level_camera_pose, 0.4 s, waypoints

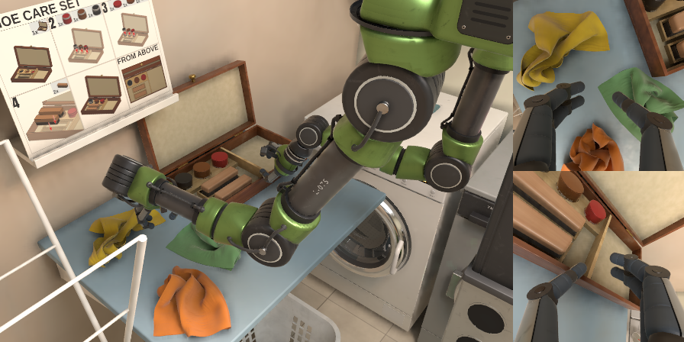R 22 849 1213, -48 55 68, 20 -69 70, 33, tips 0 -26 146, 12 25 146, -12 25 146. L -244 822 936, -13 93 35, 93 0 36, 39, tips 0 29 146, 12 -28 147, -12 -28 147. Base. Camera 1815, 0 59 81, 100 1 0
R505712553452555568520431570033t500500500i500500500m500500500 L439706484487593535593500536039t500500500i500500500m500500500 B500500500

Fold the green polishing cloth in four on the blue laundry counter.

R505715543459568561553464577034 L439705484487593535593500536040m500499500
